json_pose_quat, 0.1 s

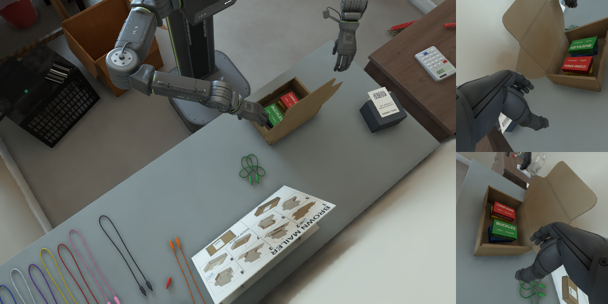R 561 -144 937, 4 4 -100, 57 82 6, 63, tips 13 2 104, 18 77 105, 4 77 105, -11 78 103, -23 76 91. L 552 242 952, 4 -3 -100, -82 56 -6, 62, tips 13 -2 104, 18 -76 105, 3 -77 105, -11 -77 102, -22 -75 92. Base. Camera 908 -492 1939, -27 20 -94, 56 83 1
{"right": {"position": [0.561, -0.144, 0.937], "rotation": [0.010, 0.301, 0.953, 0.027], "gripper": 0.063, "thumb": [0.013, 0.002, 0.104], "index": [0.018, 0.077, 0.105], "middle": [0.004, 0.077, 0.105], "ring": [-0.011, 0.078, 0.103], "little": [-0.023, 0.076, 0.091]}, "left": {"position": [0.552, 0.242, 0.952], "rotation": [0.012, -0.466, 0.884, -0.025], "gripper": 0.062, "thumb": [0.013, -0.002, 0.104], "index": [0.018, -0.076, 0.105], "middle": [0.003, -0.077, 0.105], "ring": [-0.011, -0.077, 0.102], "little": [-0.022, -0.075, 0.092]}, "base": [0.000, 0.000, 0.000]}

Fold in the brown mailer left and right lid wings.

{"right": {"position": [0.565, -0.180, 0.946], "rotation": [0.011, 0.397, 0.917, 0.024], "gripper": 0.062, "little": [-0.023, 0.079, 0.090]}, "left": {"middle": [0.003, -0.078, 0.105], "little": [-0.023, -0.079, 0.090]}}
